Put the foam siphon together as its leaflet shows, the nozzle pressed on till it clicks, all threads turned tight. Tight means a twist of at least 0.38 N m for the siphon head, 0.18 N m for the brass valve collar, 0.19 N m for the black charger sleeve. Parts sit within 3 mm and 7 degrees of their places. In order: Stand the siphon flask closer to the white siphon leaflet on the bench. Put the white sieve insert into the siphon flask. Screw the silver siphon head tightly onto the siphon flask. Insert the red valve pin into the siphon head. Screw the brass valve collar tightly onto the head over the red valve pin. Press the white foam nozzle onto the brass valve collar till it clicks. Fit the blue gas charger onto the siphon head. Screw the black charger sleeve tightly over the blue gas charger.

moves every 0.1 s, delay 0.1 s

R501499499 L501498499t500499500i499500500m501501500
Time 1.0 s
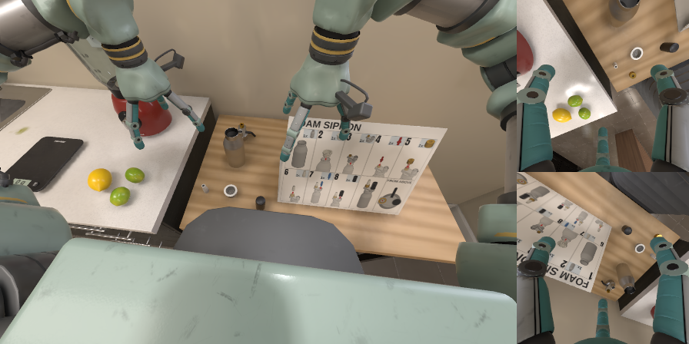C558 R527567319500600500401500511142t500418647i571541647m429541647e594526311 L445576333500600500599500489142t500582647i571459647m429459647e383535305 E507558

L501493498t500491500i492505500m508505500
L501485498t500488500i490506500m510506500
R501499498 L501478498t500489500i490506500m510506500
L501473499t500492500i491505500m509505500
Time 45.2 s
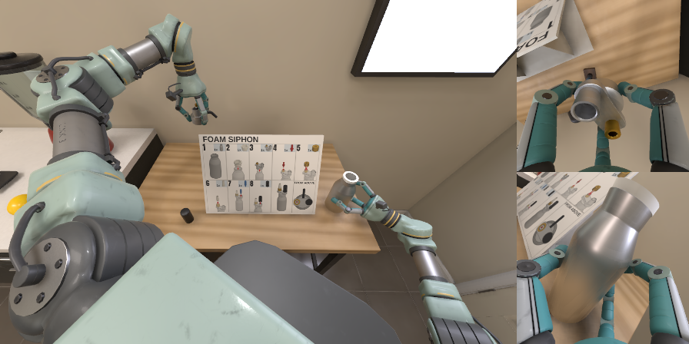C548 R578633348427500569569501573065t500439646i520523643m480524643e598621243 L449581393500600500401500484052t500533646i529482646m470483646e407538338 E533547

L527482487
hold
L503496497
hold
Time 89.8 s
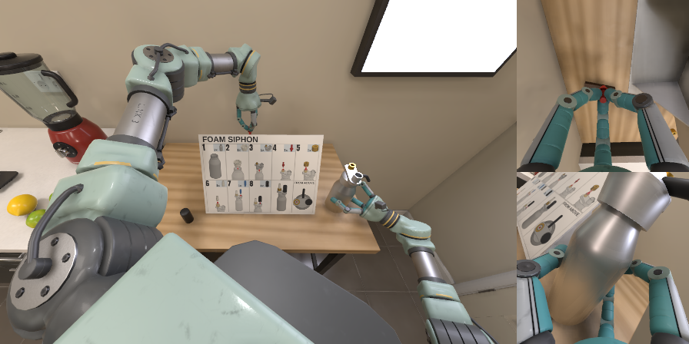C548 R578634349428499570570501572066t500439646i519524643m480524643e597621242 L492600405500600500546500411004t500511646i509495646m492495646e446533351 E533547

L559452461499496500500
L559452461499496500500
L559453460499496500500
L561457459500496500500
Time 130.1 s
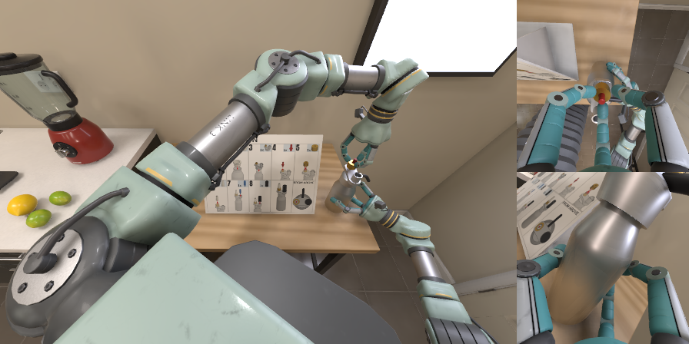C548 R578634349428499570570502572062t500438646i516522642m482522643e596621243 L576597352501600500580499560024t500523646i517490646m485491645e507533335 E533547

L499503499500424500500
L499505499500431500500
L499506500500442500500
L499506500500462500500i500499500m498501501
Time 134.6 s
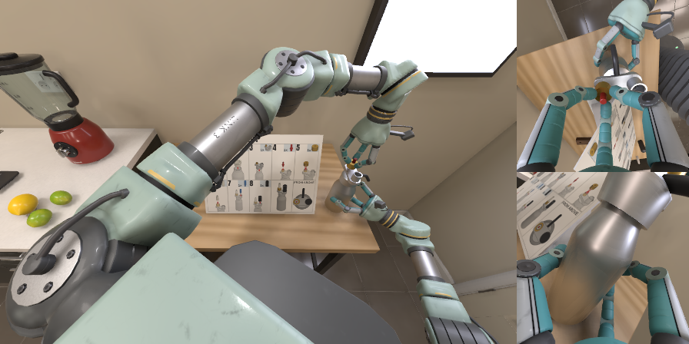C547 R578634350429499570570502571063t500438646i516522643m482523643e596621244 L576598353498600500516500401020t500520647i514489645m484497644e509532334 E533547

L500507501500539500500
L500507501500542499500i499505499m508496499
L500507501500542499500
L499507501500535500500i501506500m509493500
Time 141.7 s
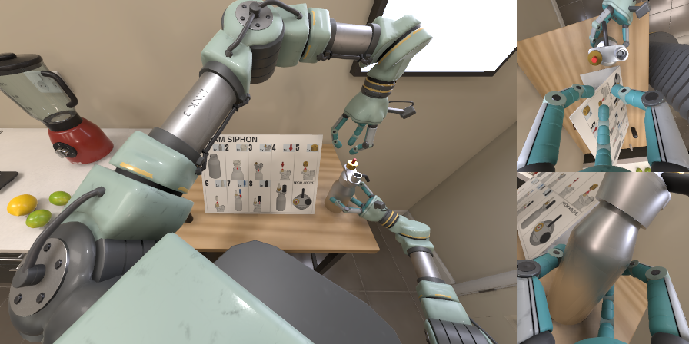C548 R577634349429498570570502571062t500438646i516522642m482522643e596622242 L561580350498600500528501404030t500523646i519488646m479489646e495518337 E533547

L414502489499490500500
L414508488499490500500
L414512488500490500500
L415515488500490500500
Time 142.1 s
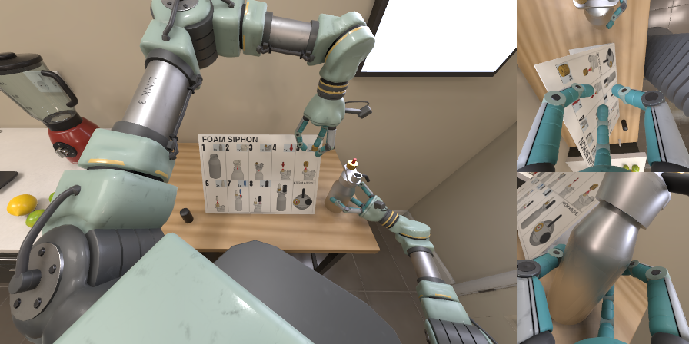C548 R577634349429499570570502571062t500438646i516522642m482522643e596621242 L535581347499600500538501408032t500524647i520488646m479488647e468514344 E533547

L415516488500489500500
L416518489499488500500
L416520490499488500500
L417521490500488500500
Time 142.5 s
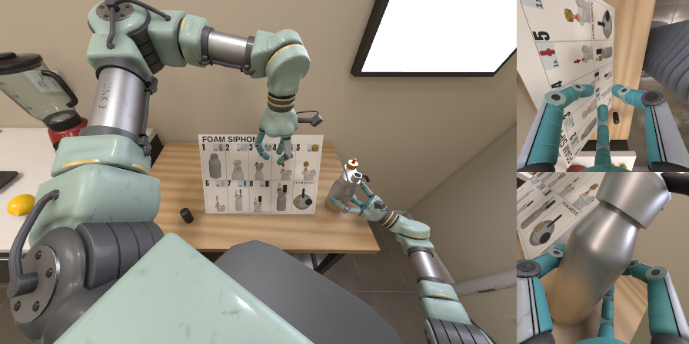C548 R578634349429499570570502571062t500438646i516522642m482522643e596621242 L508586344500600500549500413032t500524647i520488646m479488647e441518345 E533547

L418522491500488501500
L418523491500488501500
L418524492500487501500
L419524493500487500500
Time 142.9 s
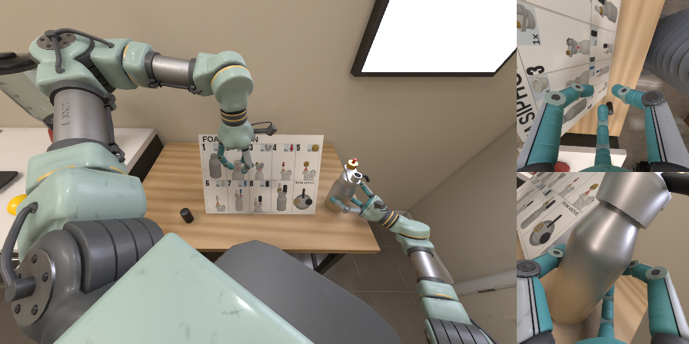C548 R578634349429499570570502571062t500438646i516522642m482522643e596621242 L478595341500600500562500421032t500524647i520488646m479488647e408530337 E533547

L419524494500487500500
L419524495500488500500
L418523496500488501500
L418523496500488501500
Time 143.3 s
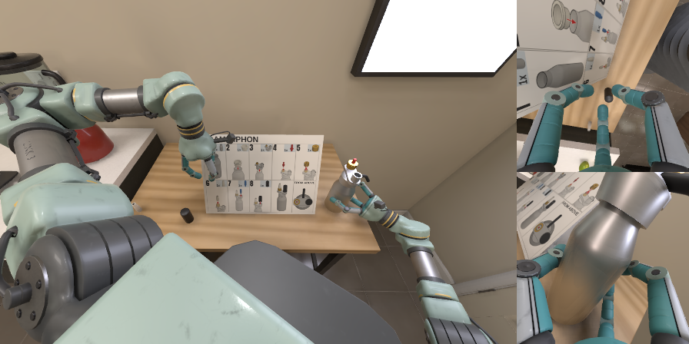C548 R578634349429499570570502571062t500438646i516522642m482522643e597621242 L452602340501600501572500431032t500524647i520488646m479488647e385550320 E533547

L418522496499488501500
L417521496499488501500
L416521497500489501500e471530428
L415521498500489501500e476516431
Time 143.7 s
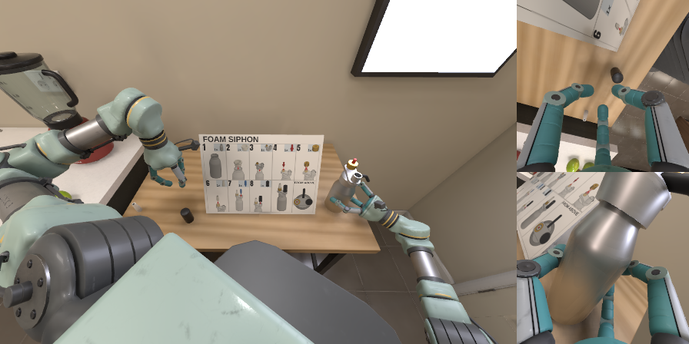C548 R578634349429499570570502571062t500438646i516522642m482522643e597621243 L427610339502600500580499440032t500524647i520488646m479488647e373570297 E533547

L415522498500490502500e482510438
L416524499500491502500e486503445
L421527499501492502500e490500453
L428530499501493501500e494500464
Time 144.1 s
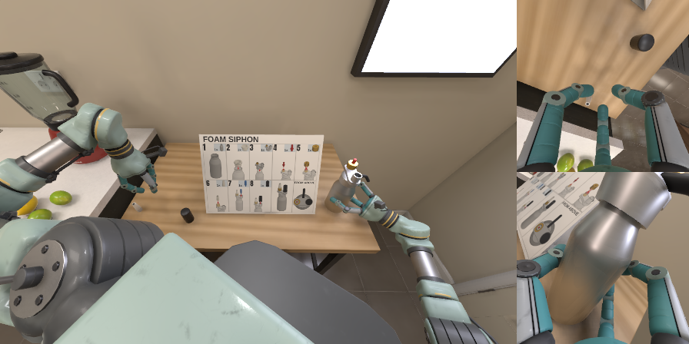C548 R578634349429499570570502571062t500438646i516522642m482522643e597621243 L404617339501600499586499448032t500524647i520488646m479488647e369572282 E533547

L441532499501494501500e497504473
L455532498500495501500e500509484
L470530499e502513492
L483525499500497501500e502511496
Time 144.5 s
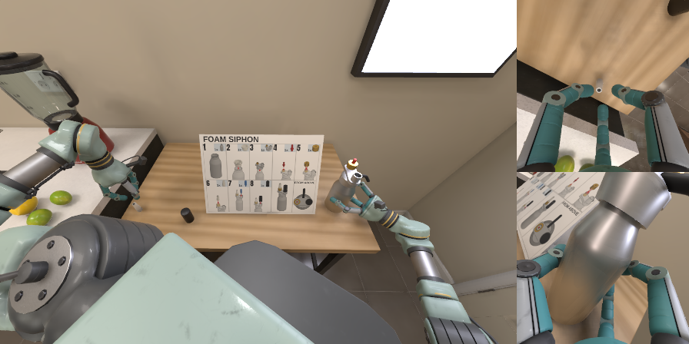C548 R578634350429499570570502571062t500438646i516522642m482522643e597621243 L384629339501600500589499455032t500524647i520488646m479488647e367574271 E533547

L492516499e502509499
Le501504499
hold
hold
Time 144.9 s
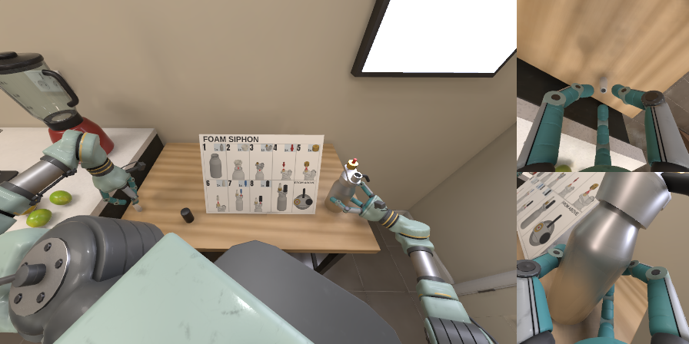C548 R578634349429499570570502571062t500438646i516522642m482522643e597621243 L382633339500600500590500456032t500524647i520488646m479488647e368576270 E533547

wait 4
L502498499
hold
hold
hold
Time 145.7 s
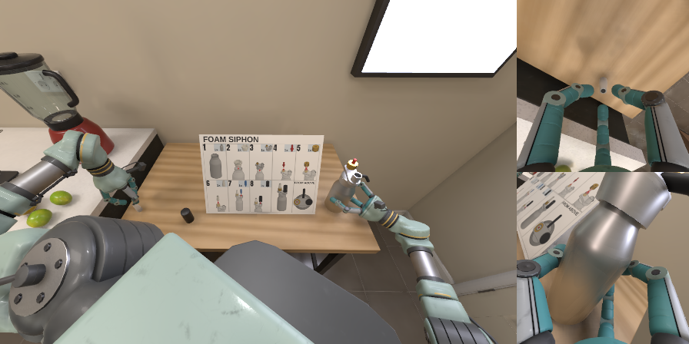C548 R578634349429499570570502571062t500438646i516522642m482522643e597621243 L383633339500600500590500456032t500524647i520488646m479488647e368576270 E533547

hold
L499507497
L497516495
L496525495e500503495
L497527496501500500500
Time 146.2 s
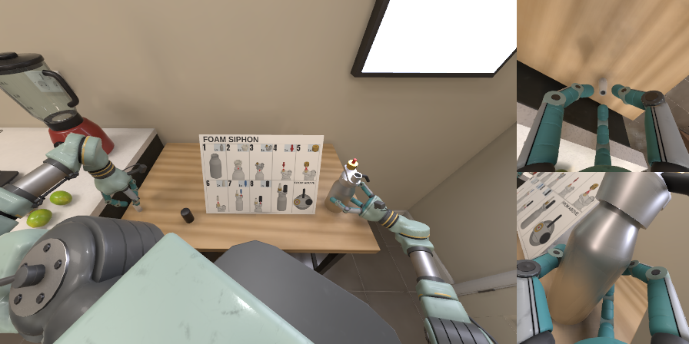C548 R578634349429499570570502571062t500438646i516522642m482522643e597621243 L382636339500600500590500456032t500524647i520488646m479488647e368577270 E533547

L499526497
L500521498
L501513499
hold
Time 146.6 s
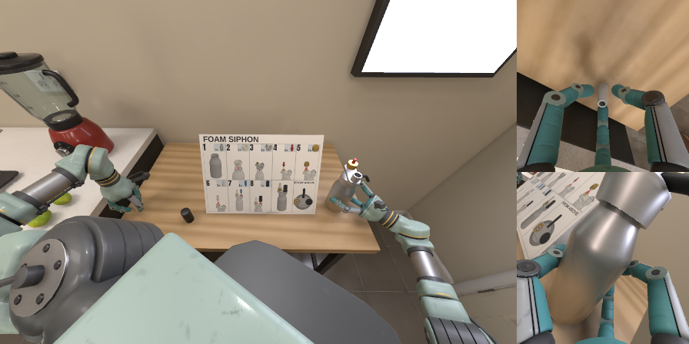C548 R578634350429499570570502571062t500438646i516522642m482522643e597621243 L382645338500600500590500456032t500524647i520488646m479488647e368579269 E533547

hold
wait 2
L500500499t500491500i493504500m508504500
L499501500t500496499i498502499m503501499
R500500499 Lt500493497i491505496m509505496
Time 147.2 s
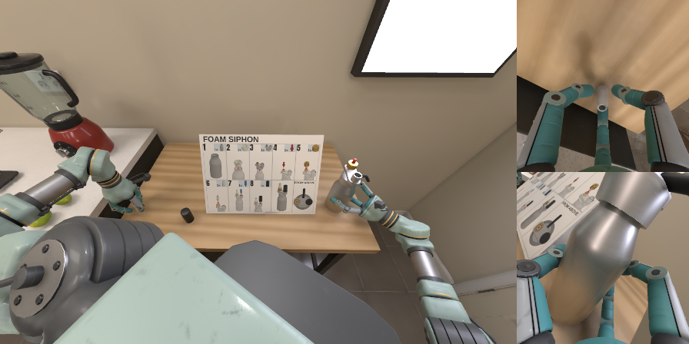C548 R578634349429499570570502571062t500438646i516522642m482522643e597621243 L382646338500600500590500456029t500522647i520488647m480488647e368579269 E533547

R500501499 Lt500495500i496503500m505503500
R500502499 Lt500497501i498501501m503502501
R500503498 L501497499i500500502
L501489499t500498498i495503497m505503497
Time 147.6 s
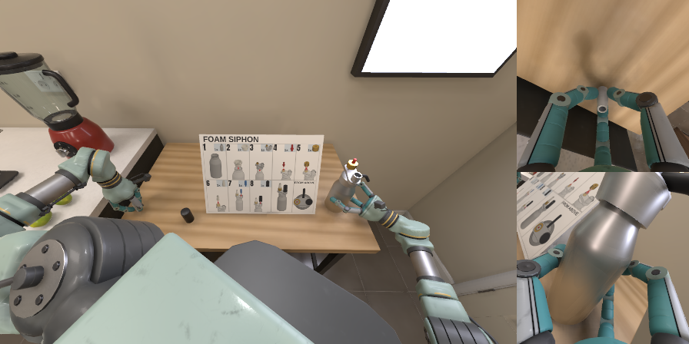C548 R578634350429498570570502571062t500438646i516522642m482522643e597621243 L381646338500600501590500456016t500515647i514492646m486492647e369580269 E533547

L502477499t500492495i487507492m512507492e498492501
L506463499t500487492i483510489m518510488e497487503
L514452499m516509489e496481506
L530446501e496478513
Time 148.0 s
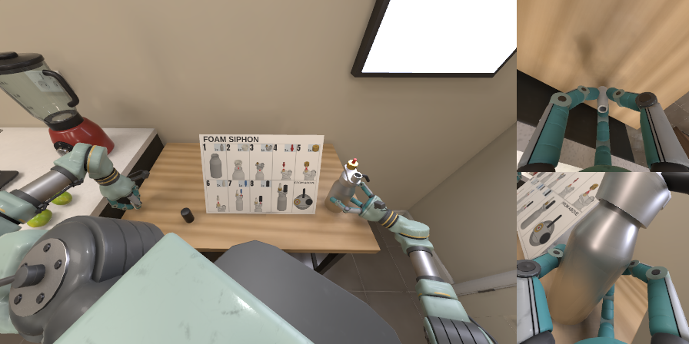C548 R578634350429498570570502571062t500438646i517521642m483522643e597621244 L382641338500600501590500456012t500514645i513493645m488494645e368578269 E533547

L545444502500499500500m515508491e498479522
L559448503t500489494e501483532
L568453503499498500500m515507491e504486541
L573459503e508487550
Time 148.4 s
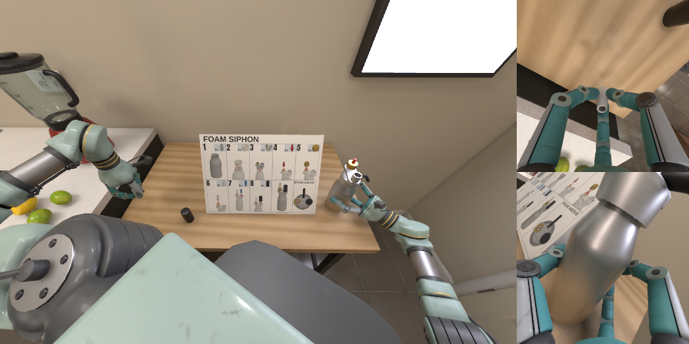C548 R578634350429498570570502572062t500438646i517521642m483522643e597621244 L394624340500600501590500457011t500514645i513493645m489494645e367571274 E533547

L576462503e512486557
L578466503500499500500e517484563
L579468503500498499500e524480568
L580469503
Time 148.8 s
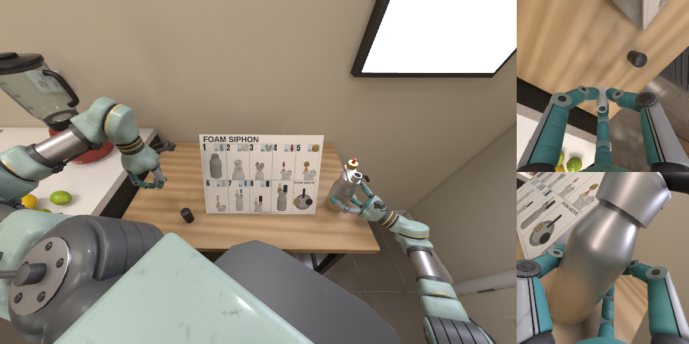C548 R578634350429498570570502571062t500438646i517521642m483522643e597621244 L421611341500600500591500458011t500514645i513493645m489494645e372565296 E533547

L580469504500498499500
L579469503500498500500
L579469503500498500500
L579469503
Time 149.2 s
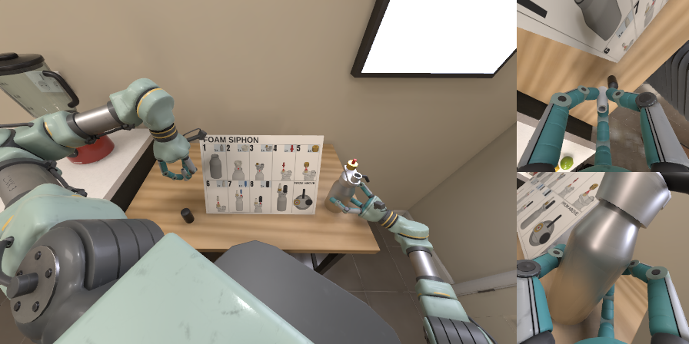C547 R580634348429498570570502571062t500438646i517521642m483522643e597621242 L444603342500600500591500459011t500514645i513493645m489494645e381556313 E533547

L580468504500498499500
L580468504500498499500
L580468503500498499500
L581468503500498499500
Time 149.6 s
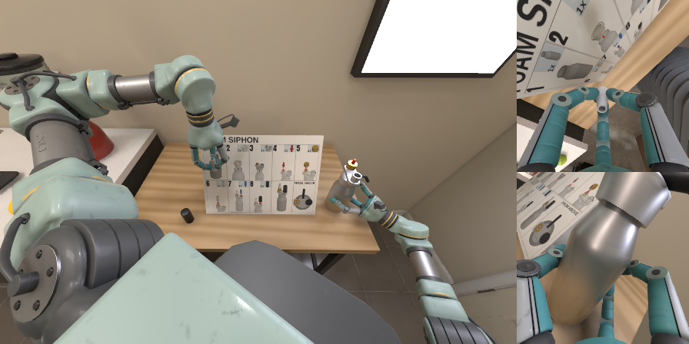C547 R579634348429498570570502571062t500438646i517521642m483522643e597621242 L472592344499600501592501461011t500514645i513493645m489494645e406536336 E533547

L581470503500498499500
L581471503500498499500
L582474503500498499500
L583476503500498499500i485510490m515506492
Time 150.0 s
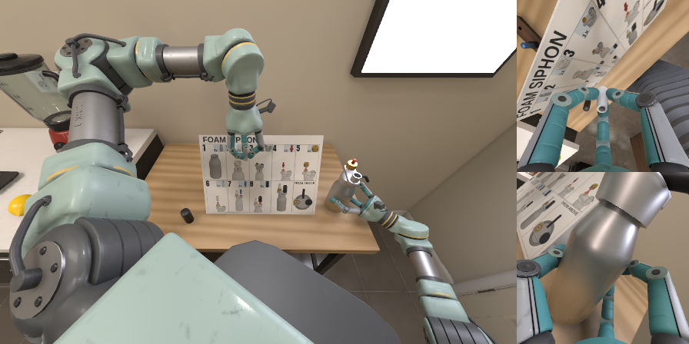C547 R579634348429498570570502571062t500438646i517521642m483522643e597621242 L497582346499600500593501463011t500514645i513493645m489494645e431526345 E533547

R500502498 L583478503
L583481503
L583483503500499499500
L584486503500498499500
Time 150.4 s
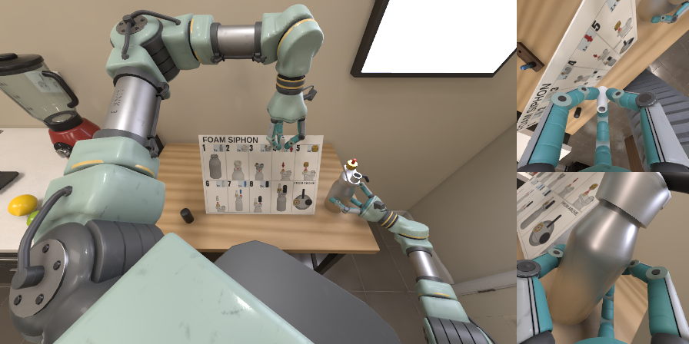C547 R579634348429498570570502571062t500438646i517521642m483522643e597621241 L520576347500600500593500465011t500514645i513493645m489493645e450522347 E533547

L584489504
L584493504
L583497504501499500500
Ri500483498 L578504504501499500500
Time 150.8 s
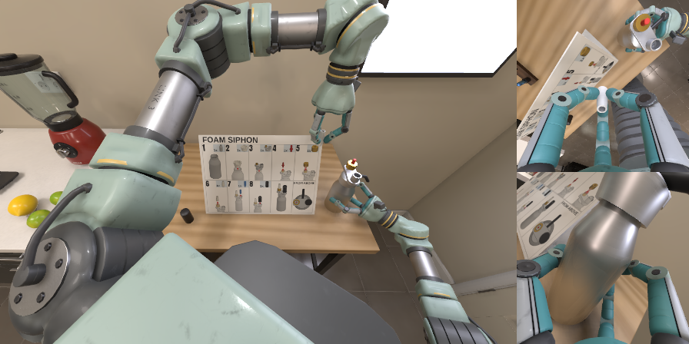C547 R579634348429498570570502571062t500438646i517521642m483522643e596621241 L550573349500600499594500466011t500514645i513493645m489493645e484519342 E533547

L570511503
L556519503501499499500
L542525502
L526526502
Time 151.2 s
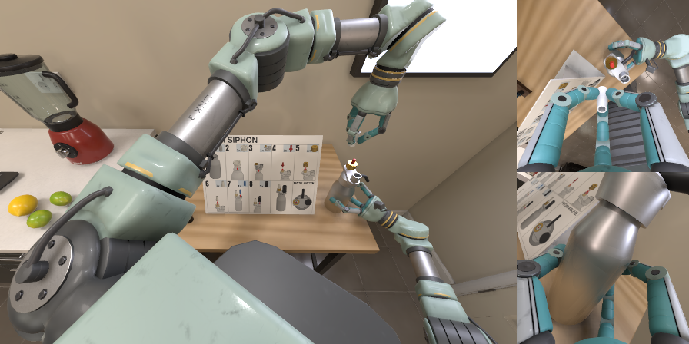C547 R579634348429498570570502571062t500438646i517521643m483522643e596621241 L571575350499600499594501467011t500514645i513493645m489493645e502522335 E533547

L513524501
Rt500528499i501484498m495483499 L505515501
L500508500
hold
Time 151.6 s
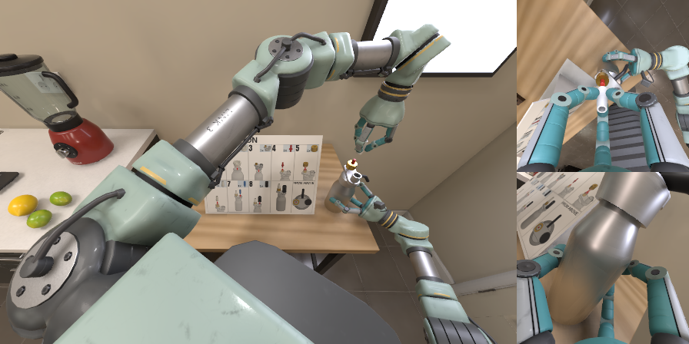C547 R579634348429498570570502571062t500438646i517521643m483522643e596621241 L578584350500600500595500467011t500514645i513493645m489493645e509528332 E533547

hold
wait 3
L497500500
Rt500527499i502484498 L496500500
hold
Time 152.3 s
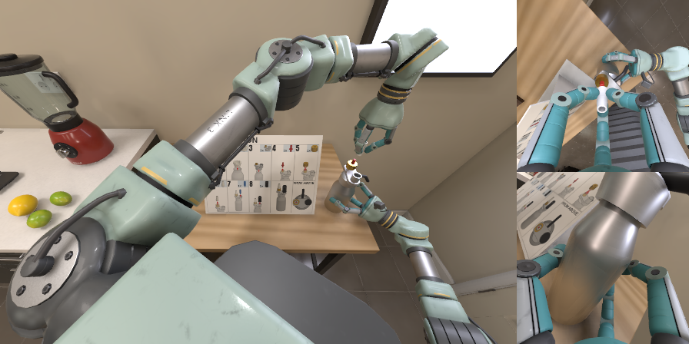C547 R579634348429498570570502571063t500438646i517521643m482522643e596621241 L578584350500600500595500467011t500514645i513493645m489493645e509528332 E533547

hold
hold
Li484510490m514507492
L498500499
L497501498
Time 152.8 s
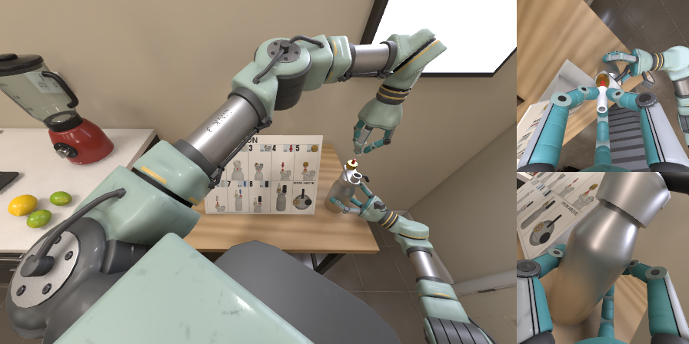C547 R579634348429498570570502571063t500438646i517521643m482522643e596621241 L577584350500600500595500467011t500514645i513493645m489493645e509528333 E533547

L497503498
L497504498
L498506499
L498506499
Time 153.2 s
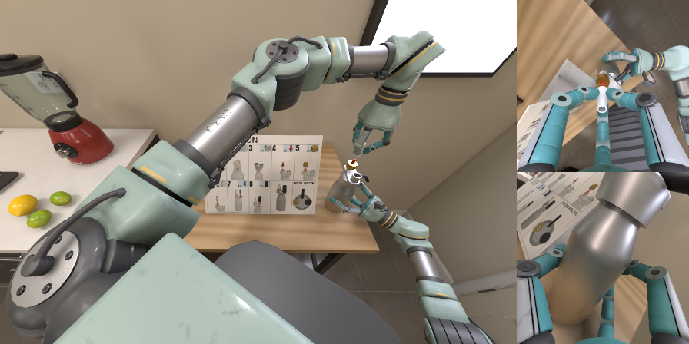C547 R579634348429498570570502571063t500438646i517521643m482522643e596621241 L577585350500600500595500467011t500514645i513493645m489493645e508529333 E533547

L498507499
L498507499
L498507499
L499506499
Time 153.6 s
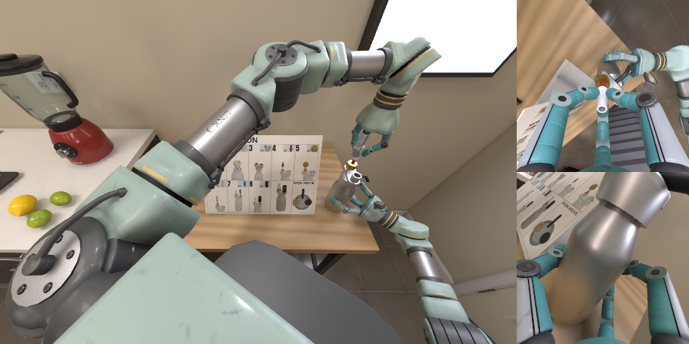C547 R579634348429498570570502571063t500438646i517521643m482522643e596621241 L577588350500600500595500468011t500514645i513493645m489493645e508530334 E533547

L499506499
L499506499
L498507499
L498507500
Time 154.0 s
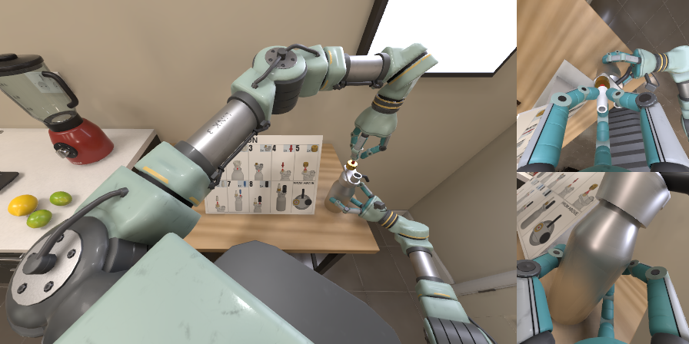C547 R579634348429498570570502571063t500438646i517521643m482522643e596621241 L577590350500600500595500467011t500514645i513493645m489493645e508532334 E533547

L498506500
hold
hold
hold
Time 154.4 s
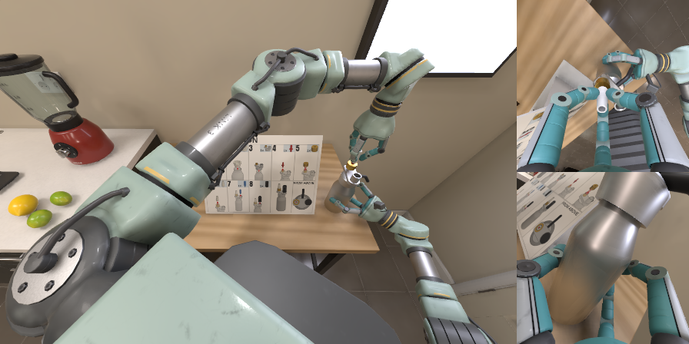C547 R579634348429498570570502571063t500438646i517521643m482522643e596621242 L577592350500600500595500467011t500514645i513493645m489493645e508533335 E533547

hold
L499502500
L499504500
L499506500t500490495i483510489
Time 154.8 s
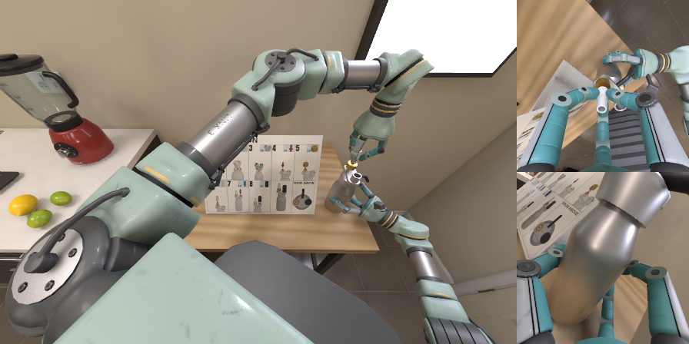C547 R579634348429498570570502571063t500438646i517521643m482522643e596621242 L577592350500600500595500467011t500513644i513493645m489493645e508533335 E533547

L498507500
L498507500
L498508500
L499508500
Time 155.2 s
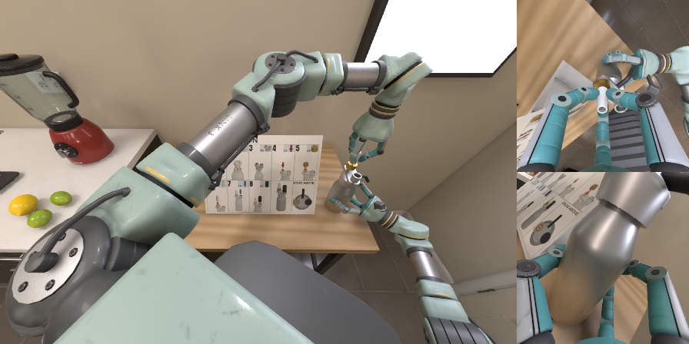C547 R579634348429498570570502571063t500438646i517521643m482522643e596621242 L577593350500600500595500467011t500514645i512493644m488494645e508534335 E533547

Ri501485498m494483499 L499508500
L499510500
L498511500
hold
Lt500489494i485509491m516508490
R499499500500500500500 L499500500500500500500
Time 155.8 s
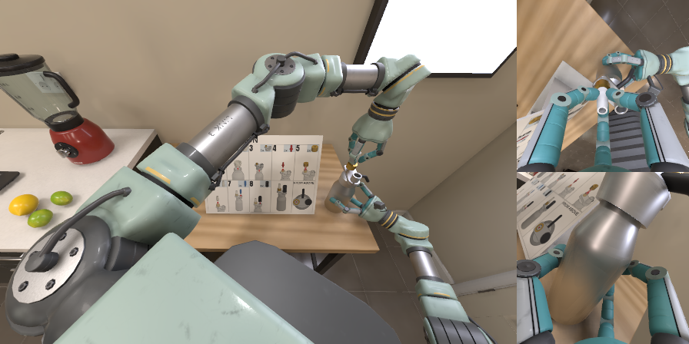C547 R579634348429498570570502571063t500438646i516522643m482522643e597621242 L577594350501600501595499467011t500514644i512493644m488494644e508534336 E533547

hold
L499500501
hold
hold
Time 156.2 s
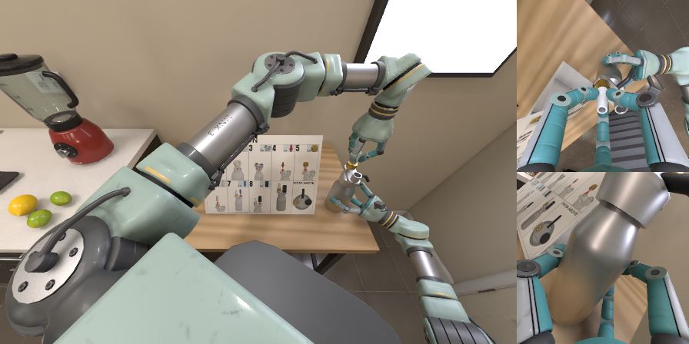C547 R579634348429498570570503571063t500438646i516522643m482522643e596621242 L577594350501600501595500467011t500514644i512493644m488494644e507533335 E533547

hold
L498500499499499501500t500491496i487508493m513507493
Lt500496498i494503497m506503497
L498499499t500501500i501500500m499500500
L498498500500500500500t500502500i502499500m499499500
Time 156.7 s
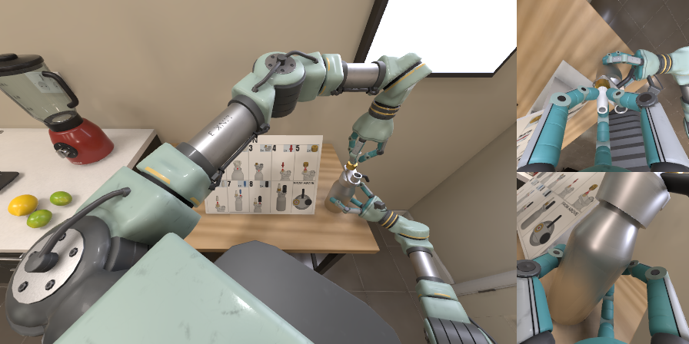C547 R579634348429498570570502571063t500438646i516521643m482522643e596621241 L577593350500600500595500468012t500514644i513493644m488494644e508533335 E533547

L498490500t500503500i503499500m498499500
L498480500t500503500i503498500m498498500
L498466500
L497458500i501499500
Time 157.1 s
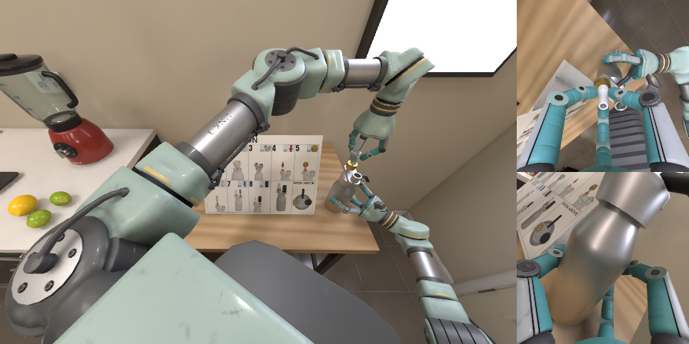C547 R579634348429498570570502571063t500438646i516521643m482522643e596621241 L577590350500600500595500468019t500518645i516491644m485492645e508532334 E533547

L489457503t500503501i502499501m496498501
L479461508t500504501i503498501m496497501
L462467517t500505502i503498502m496497502
L447473524i503498501m497498501
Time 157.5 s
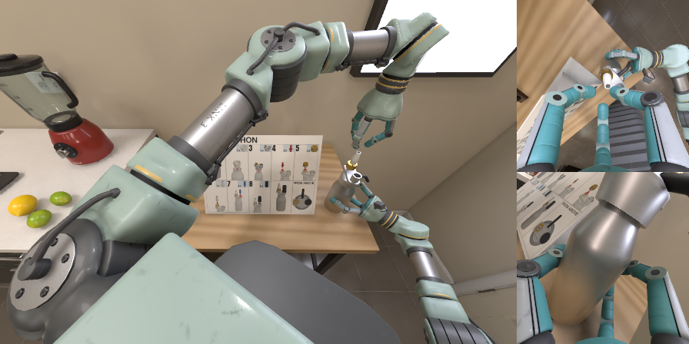C547 R579634348429498570570502571063t500438646i516521643m482522643e596621241 L572576353500600500595500468027t500522646i519489645m482489646e503523334 E533547

L434479530i502499501
L427485533
L423491535
Rm496482498 L422496535m499500500
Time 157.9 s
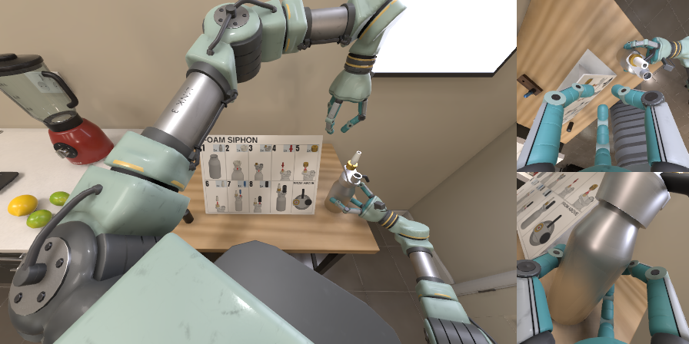C547 R579634348429498570570502571063t500438646i516521643m482522643e596621241 L554571361500600500595500468030t500523647i520488646m480488646e489518340 E533547

L422500535
L422504535499500501500
L423509535
L424514535
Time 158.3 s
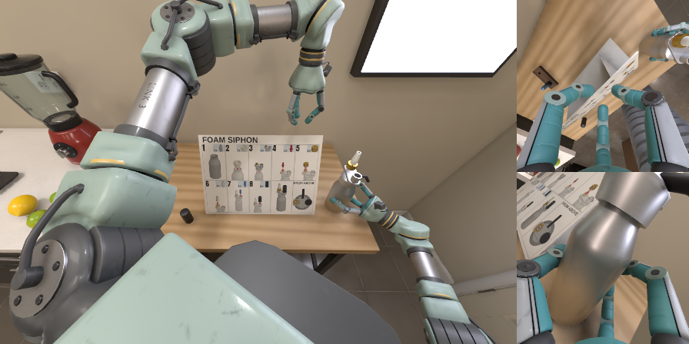C547 R579634348429498570570502571063t500438646i516521643m482522643e596621241 L530571373500600500595500468031t500523647i520488646m479488646e467518345 E533547

Rt500528498i500484497 L425520534
L426526533
L429532531
L430537530
